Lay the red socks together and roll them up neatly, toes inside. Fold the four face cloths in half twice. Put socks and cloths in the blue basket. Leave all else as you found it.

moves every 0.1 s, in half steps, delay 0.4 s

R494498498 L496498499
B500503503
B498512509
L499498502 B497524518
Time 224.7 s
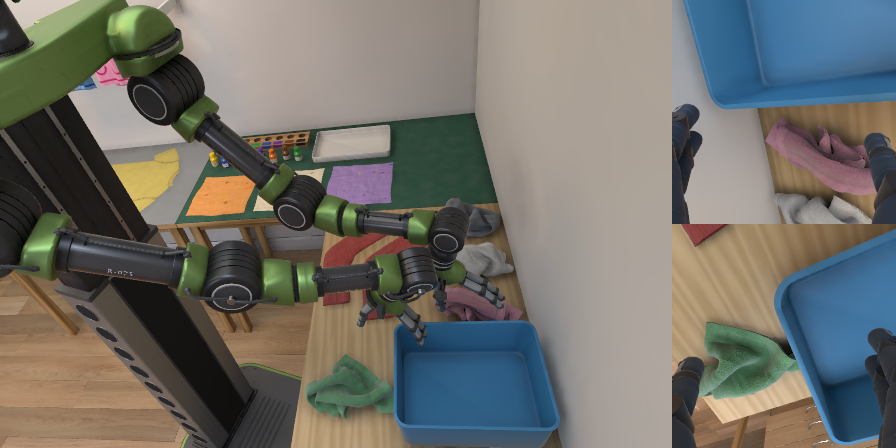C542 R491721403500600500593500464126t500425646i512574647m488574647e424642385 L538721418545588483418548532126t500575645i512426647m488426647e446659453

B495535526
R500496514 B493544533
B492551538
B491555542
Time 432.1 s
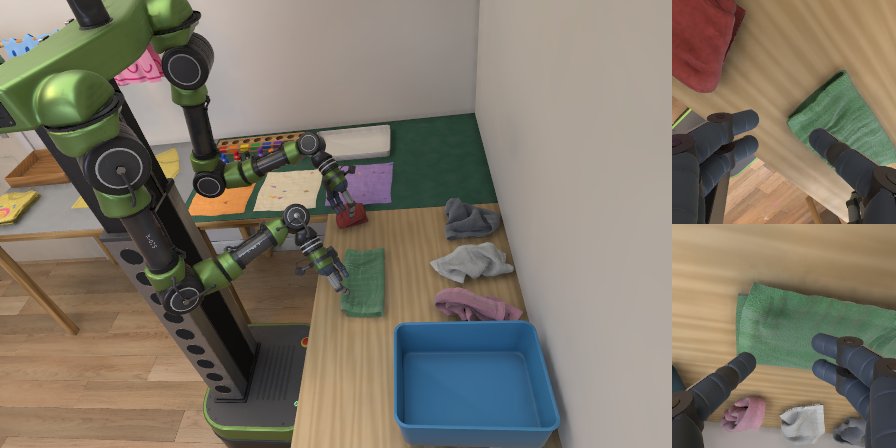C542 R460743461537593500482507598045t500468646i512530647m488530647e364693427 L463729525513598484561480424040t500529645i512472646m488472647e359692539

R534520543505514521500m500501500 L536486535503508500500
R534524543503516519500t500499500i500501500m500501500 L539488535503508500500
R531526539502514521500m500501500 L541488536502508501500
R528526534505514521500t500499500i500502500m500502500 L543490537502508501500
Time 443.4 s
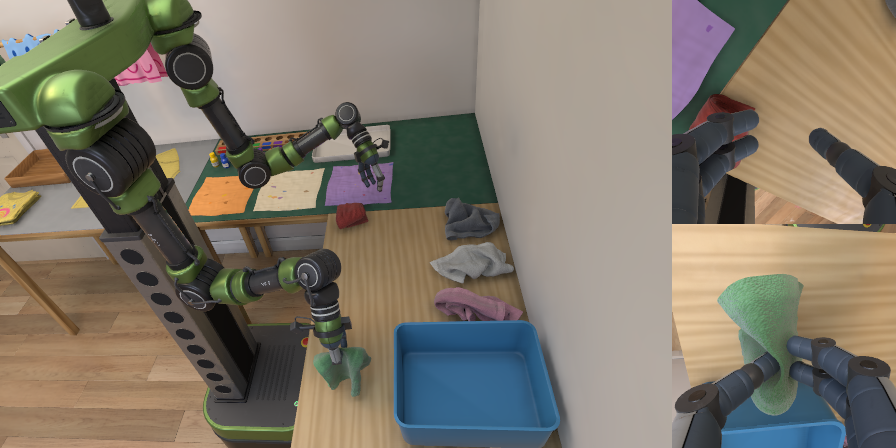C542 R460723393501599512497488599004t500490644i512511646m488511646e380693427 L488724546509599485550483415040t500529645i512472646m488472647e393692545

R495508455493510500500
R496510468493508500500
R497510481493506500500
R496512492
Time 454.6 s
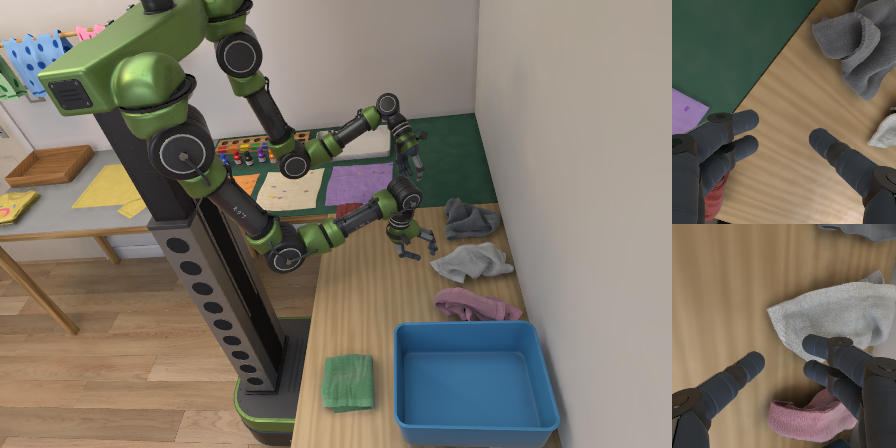C542 R520743483546589504588454509030t500476645i512523647m488523646e429689448 L521724553509599485550483415040t500529645i512472646m488472647e426692552

hold
hold
hold
hold
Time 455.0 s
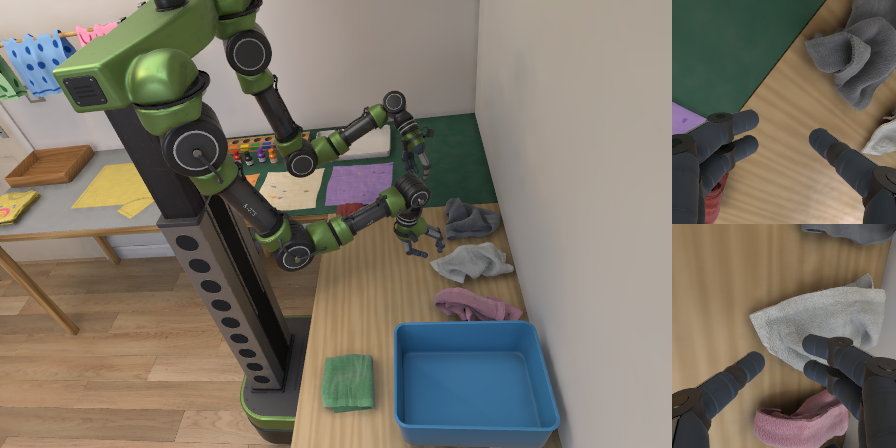C542 R523742483547588504588453509030t500476645i512523647m488523646e433689449 L524724554509599485550483415040t500529645i512472646m488472647e429692552

hold
hold
hold
hold
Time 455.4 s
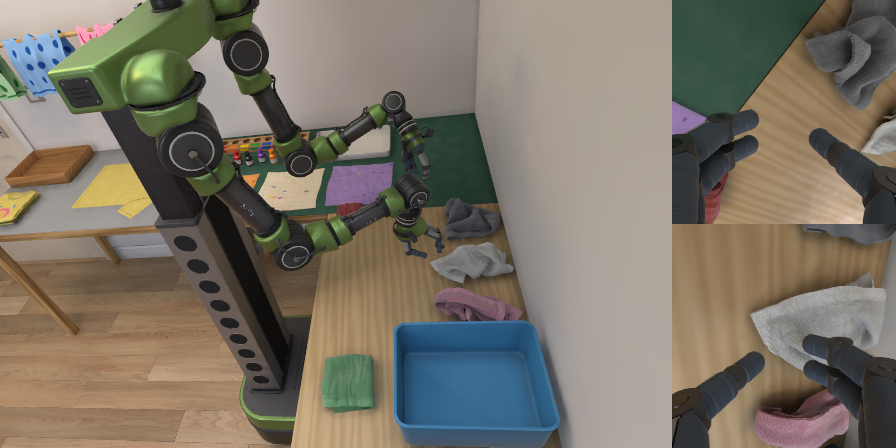C542 R524743483546588504588453509030t500476645i512523647m488523646e433689449 L524724553509599485550483415040t500529645i512472646m488472647e430692553

hold
R505506503501506506500
R510512507501514513500
R513516509502520518500
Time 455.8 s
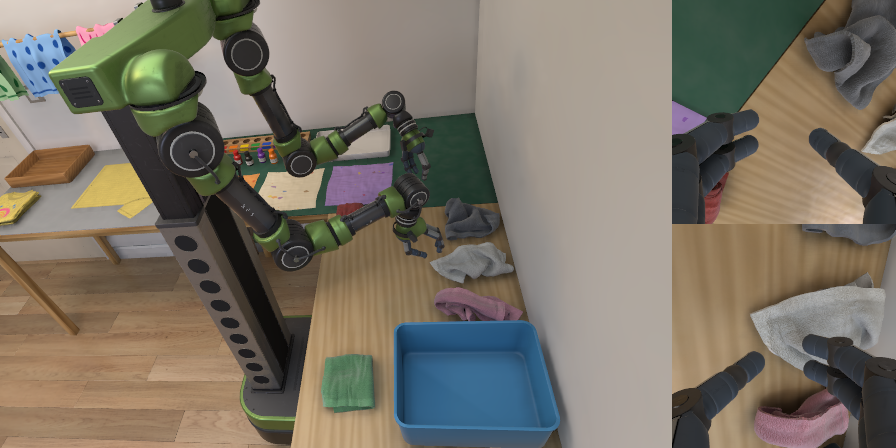C542 R523742483547588504588453509030t500476645i512523647m488523646e433689449 L524724553509599485550483415040t500529645i512472646m488472647e430692552

R515516510502520518500
R515516510502520518500
R513516509502520518500
R511516508503522519500
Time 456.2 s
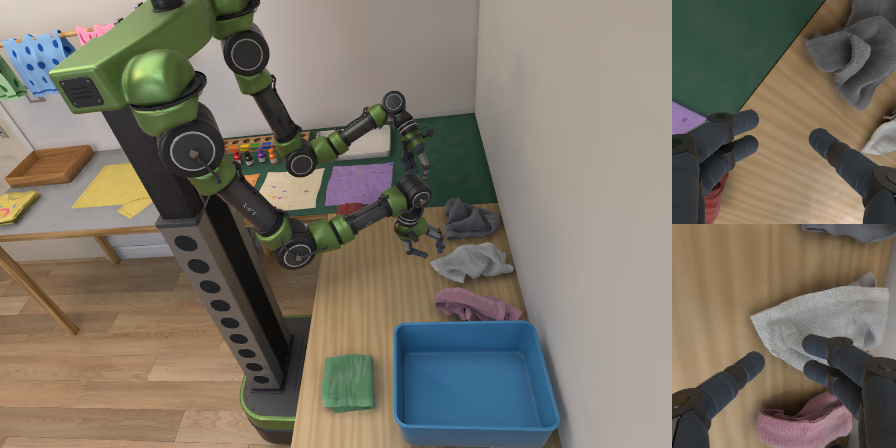C542 R524744484544590503590456505030t500476645i512523647m488523646e436688450 L524724553509599485550483415040t500529645i512472646m488472647e430692553

R510516507503522519500
R508516506503520519500
R507516505502520518500
R505516503502520518500
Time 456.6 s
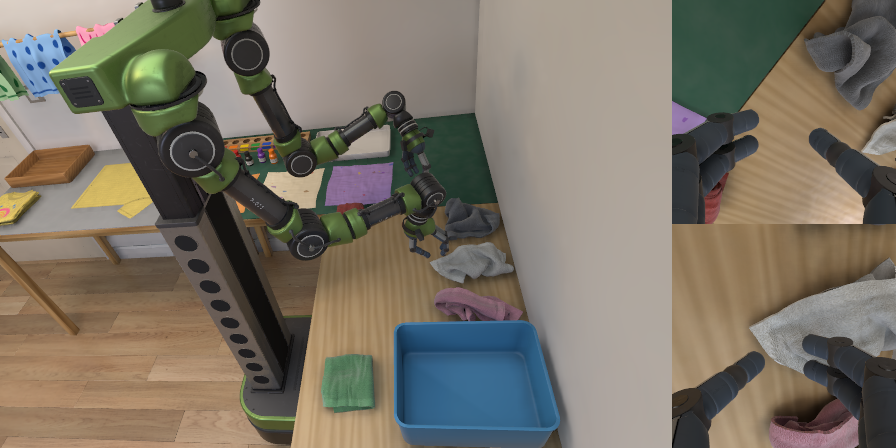C542 R527747486534594499594466494030t500476645i512523647m488523646e445684453 L524724553509599485550483415040t500529645i512472646m488472647e430692553

R503516502503520517500
R502516501504516515500
R501518498504512512500
R500516497503508509500
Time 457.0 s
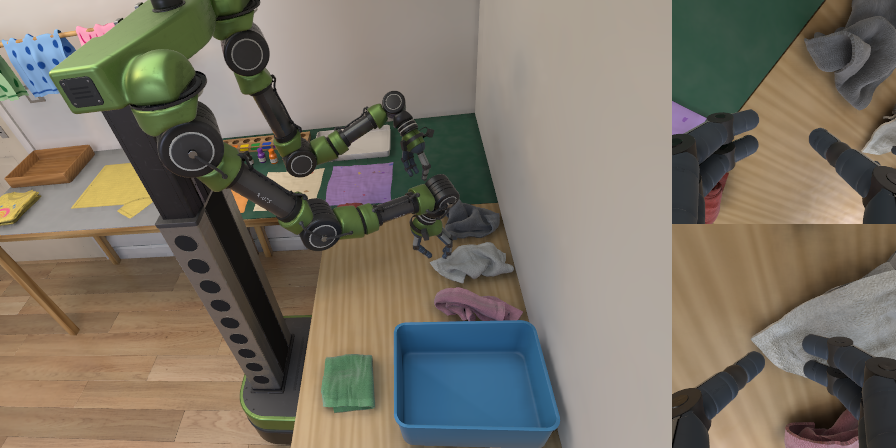C542 R529750487522598497596478481030t500476645i512523647m488523646e453679455 L524724553509599485550483415040t500529645i512472646m488472647e430692552

R500518497503506507500
R498516499503504507500
R498516499503504507500
R498514499504506508500
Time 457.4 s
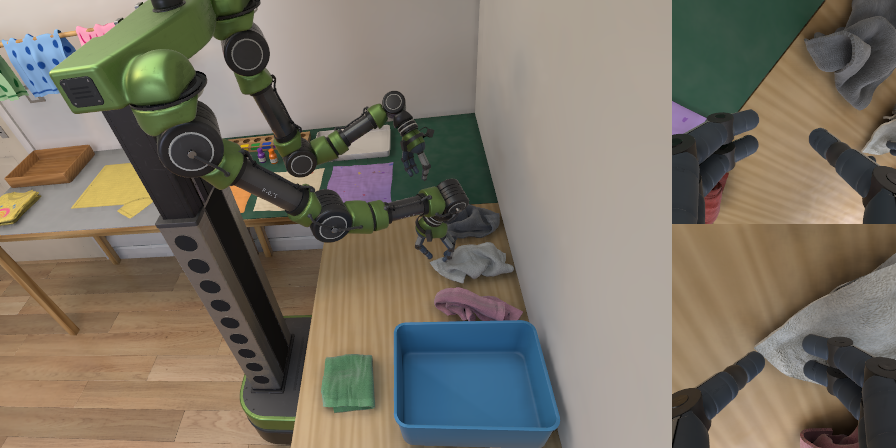C542 R529754488512599496595488471030t500476645i512523647m488523646e460674457 L524724553509599485550483415040t500529645i512472646m488472647e430692552

R498512499504506508500
R498510499
R498508496500502503500
R497508498
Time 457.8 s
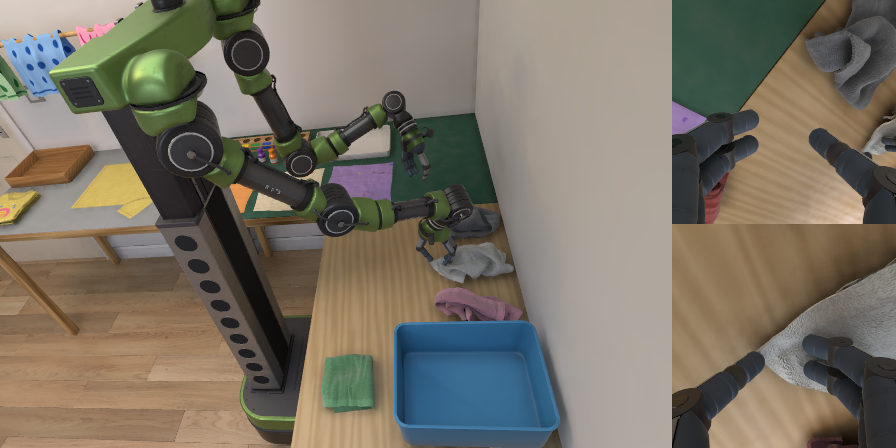C542 R529757488507600497594492468030t500476645i512523647m488523646e464671457 L524724553509599485550483415040t500529645i512472646m488472647e430692552

R497504498
R497502498
R497502498
hold
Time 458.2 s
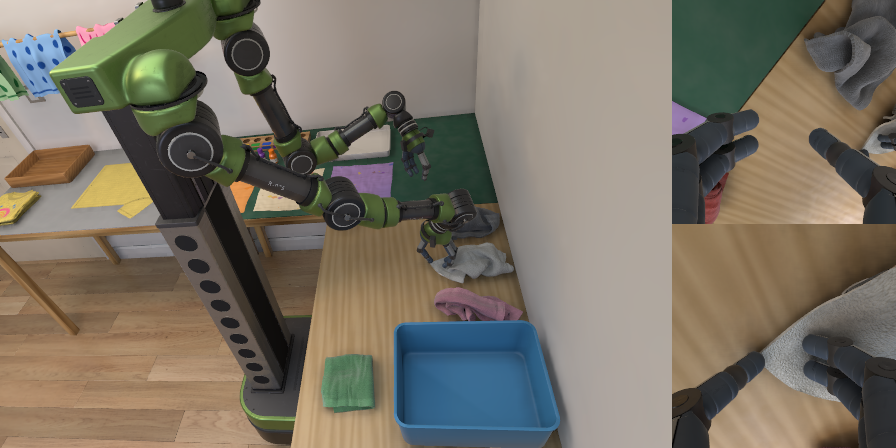C542 R529759488503600499594496465030t500476645i512523647m488523646e469667458 L524724553509599485550483415040t500529645i512472646m488472647e430692552

hold
R497504498
hold
R497504498t500506498i500496499m500496499
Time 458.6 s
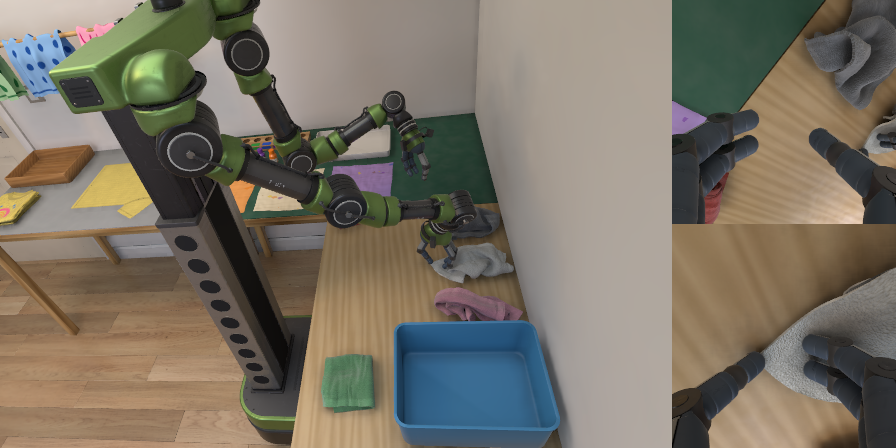C542 R529760488503600499594497465030t500476645i512523646m488523646e470666458 L524724553509599485550483415040t500529645i512472646m488472647e430692552

Rt500512497i500491498m500491498
Rt500516494i500488496m500488496
Rt500512496i500489497m500490497
Rt500505499i500494499m500495499
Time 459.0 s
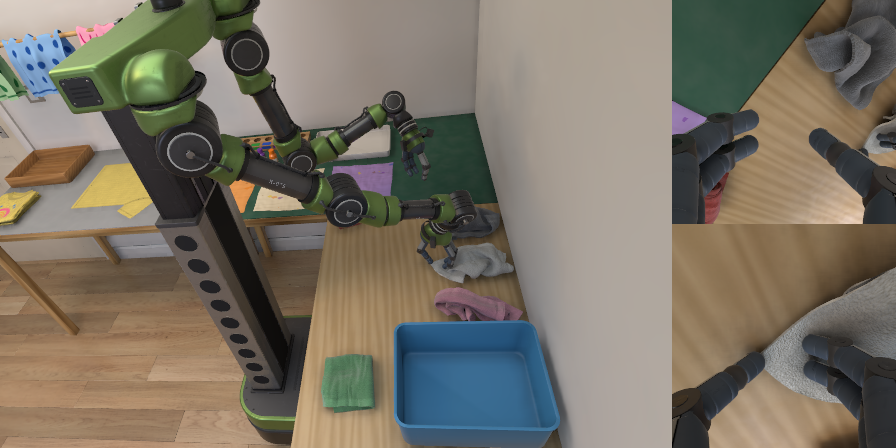C542 R529760488503600499594497465030t500476645i512523646m488523646e470665458 L524724553509599485550483415040t500529645i512472646m488472647e430692552

Rm500498501
Rt500498502i500500501m500500501
Rt500497503i500501502m500501502
Rt500496502i500502501m500502501
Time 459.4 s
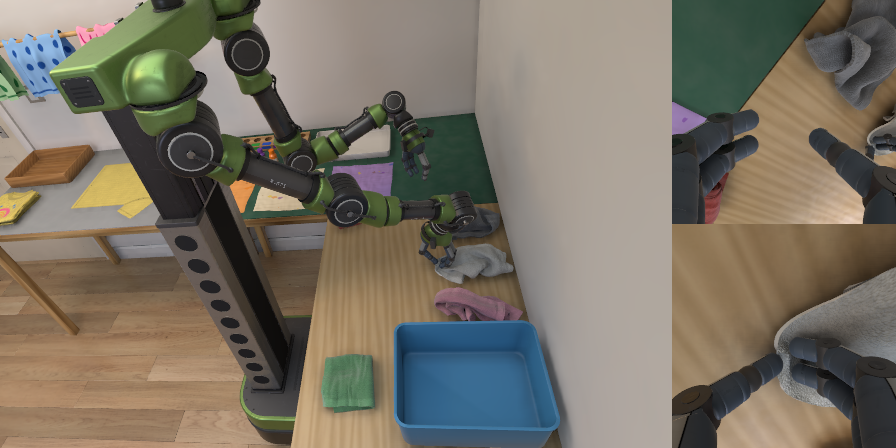C542 R530761488503600499594497465003t500491640i512512643m488512643e470665458 L524724553509599485550483415040t500529645i512472646m488472647e430692553

Rt500496502i500502501m500502501
Rt500495502i500504502m500504502
Rt500498501i500502501m500502501
Rt500505499i500498500m500498500
Rt500511496i500493498m500493498
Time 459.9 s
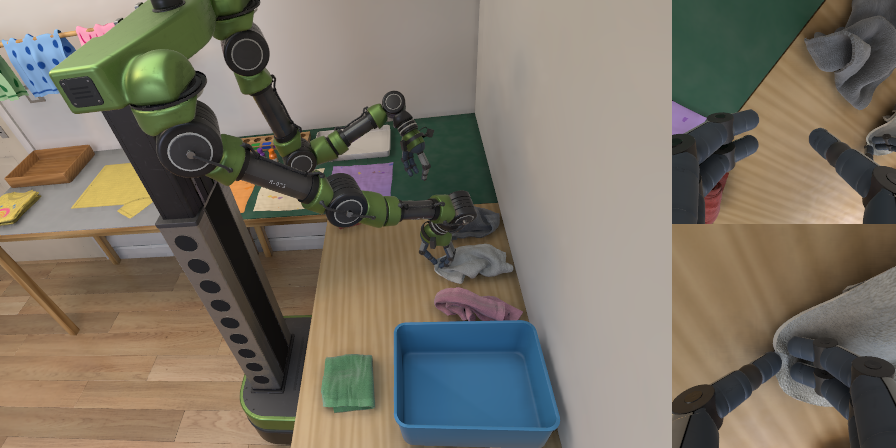C542 R529760488503600499594496465006t500489643i512511645m488512645e470665458 L524724553509599485550483415040t500529645i512472646m488472647e430692552

Rt500511495i500492497m500492497
Rt500510495i500492497m500492497
Rt500508497i500492498m500494498
hold
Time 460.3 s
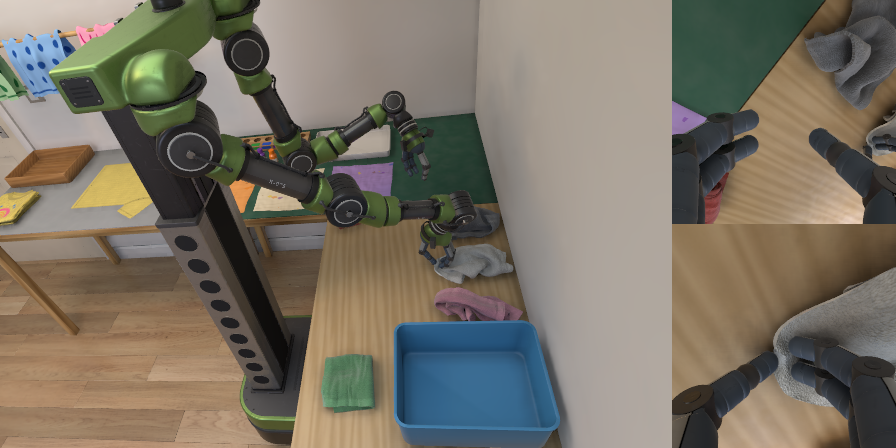C542 R529760488503600499594496465006t500488644i512512645m488512645e470665458 L524724553509599485550483415040t500529645i512472646m488472647e430692552

hold
Rt500508497i500491497m500494499
Rm500494498
Rt500509496
Rm500494498
Ri500490497
hold
Ri500490496
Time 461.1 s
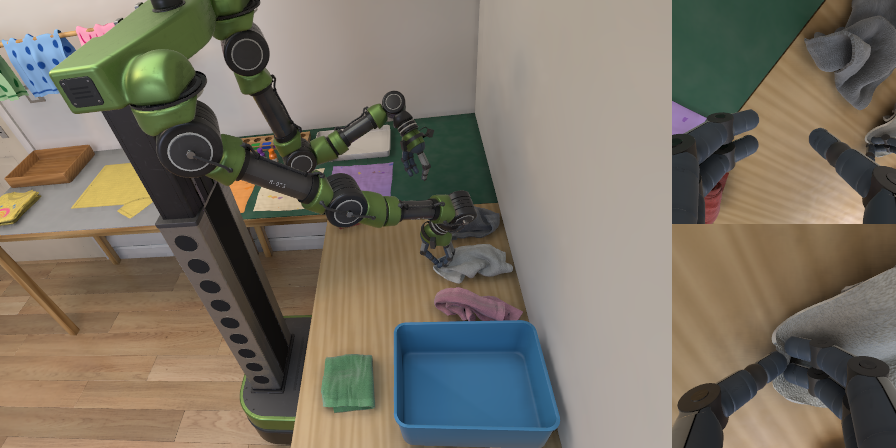C542 R530760488503600499594496465000t500494642i512509645m488506644e470666458 L524724553509599485550483415040t500529645i512472646m488472647e430692552

Rt500510496
Rm500495498
Ri500490496
Ri500489496m500494498
hold
R497500498500498497500
R494496498497498493500t500510495 L499496494497500500500
R493490500496496488500 L500492493495500504500t500501500
R491484499496496485500m500494497 L500490490495500504500
R494478498494496484500 L500490490494500505500
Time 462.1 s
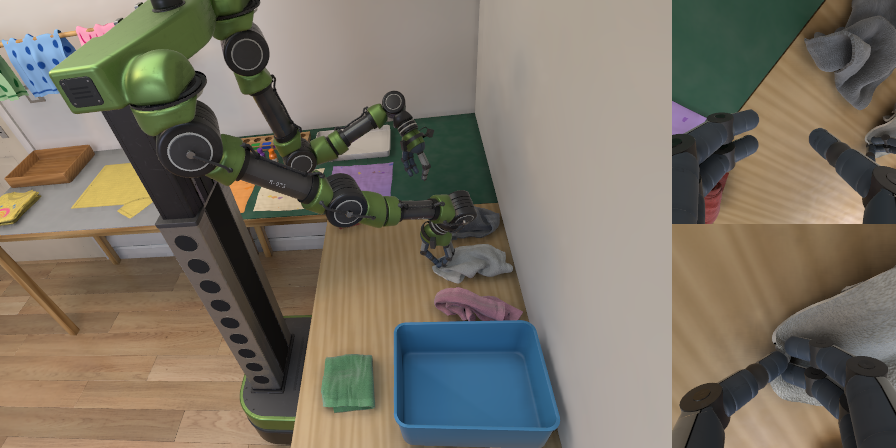C542 R530760488503600499594496465000t500494643i512509646m488504644e470666458 L524724553509599485550483415040t500529645i512472646m488472647e430692552

R494476498494496484500i500488495 L500490490494500505500
R494474498494496484500 L501490491494500505500i500499500m500499500
R494472498496496485500 L501492491494502505500
R494470498496494485500 L501490488492502504500
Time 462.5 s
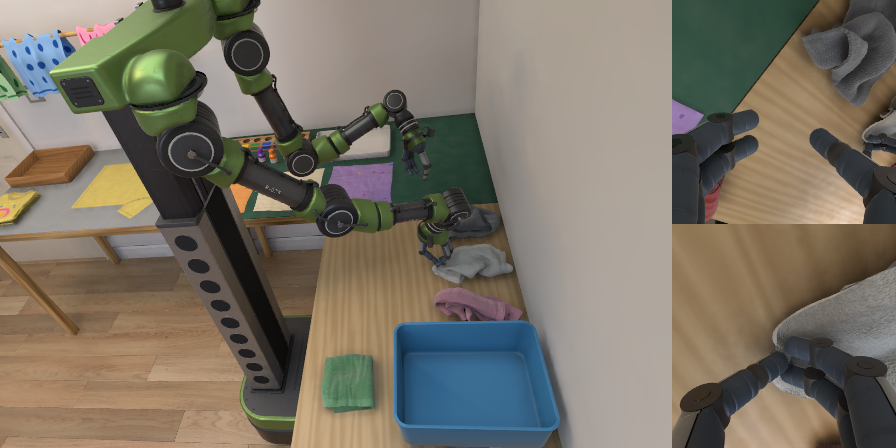C542 R529759487510599497594489467000t500494643i512509646m488503644e463672457 L524723552507598483550482416041t500530645i512472646m488472647e431692553

R494468498496494485500 L501490488492502504500
R494466498494494481500 L501488488492500504500t500501500m500499500
R492464497494492477500 L501488488493500507500
R492462497494490474500 L502488487491500506500
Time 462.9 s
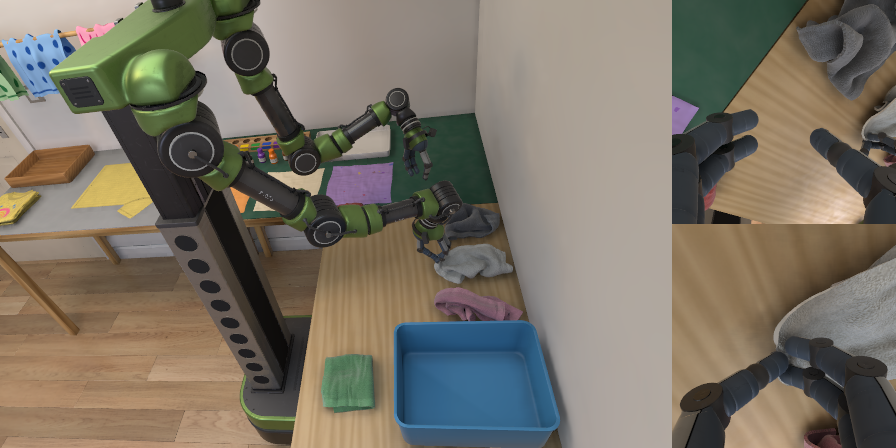C542 R528754487520598494593479470000t500495643i512509646m488503643e455678456 L525722551504598479551480416041t500530645i512471646m488471647e433692553

R492458497493490471500 L502488487491500506500
R493452495495490469500 L502488487491500506500i500499500
R493448495495490469500 L502488487491500506500
R493444495495488469500 L502488487491500506500
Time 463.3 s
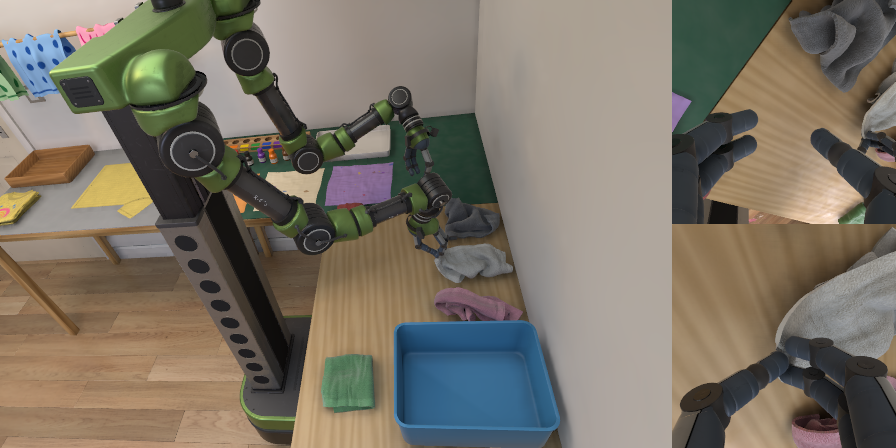C542 R528748487531595492591468475000t500495642i512510646m488503643e448682455 L525720549500597474551478417042t500530645i512471646m488471647e435691554

R493442495495488469500 L502488487491502506500
R495440494495490469500 L502488487491502506500t500501500i500499500m500499500
R495440494495490469500 L502488487493502507500
R493440495495488469500 L503488485492500509500
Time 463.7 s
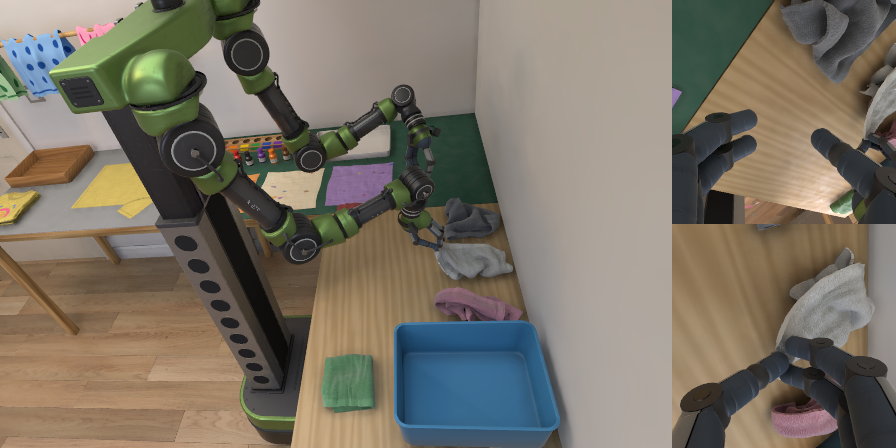C542 R528740487549587492585451482000t500495642i512510646m488503643e438687452 L526718547497595469552475418043t500531645i512470646m488471647e438690555

R492440494495488469500 L501488484490500508500
R493438493496490471500 L500488486491500506500m500499500
R493438493500494476500 L502488487491500506500
R494440491505496479500 L502486487491500506500
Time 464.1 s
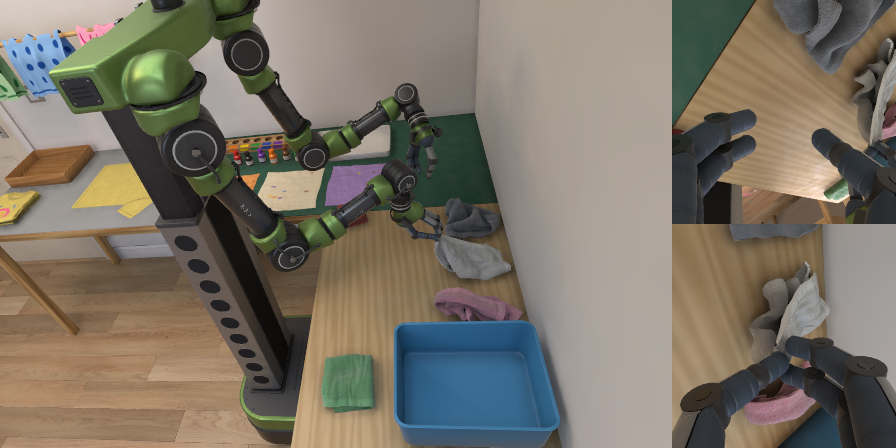C542 R527729486564576493576436489000t500495642i512510646m488503643e430690450 L527716545493593464552473419044t500531645i512470646m488470647e440690555

R494438491508498481500 L502488487490502508500
R494440488508498481500 L502488487490502508500t500501500i500499500
R494436488508498481500 L502488487491500506500
R492436487508498481500 L502488487491500506500
